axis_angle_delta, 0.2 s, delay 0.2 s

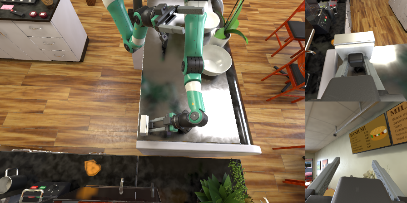R 266 180 1688, 53 73 44, 84 -52 -16, 80. L 506 122 1275, 13 -74 -66, -99 -17 -1, 35. Base. Camera 661 137 1967, -38 -5 -92, -20 98 3

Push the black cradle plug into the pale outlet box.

right position: 0.0 -0.1 0.0; rotation: -0.98 -0.21 -0.01 0.1
left position: 0.0 0.1 0.0; gripper: 5.4
base: 0.0 0.0 -0.1
